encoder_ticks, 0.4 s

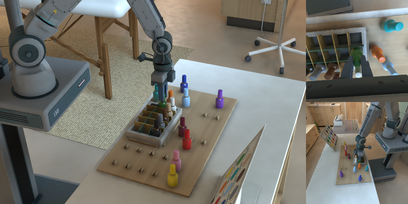R joints -35 41 -9 114 14 26 21, 465 214 100, 0 0 -100, 10 100 0, 17. Torso joints 532. Base. Camera 897 -1148 1043, -27 78 -56, 95 31 -3
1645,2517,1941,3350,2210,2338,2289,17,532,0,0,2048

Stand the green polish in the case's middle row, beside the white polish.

1648,2534,1947,3346,2213,2324,2287,27,532,0,0,2048
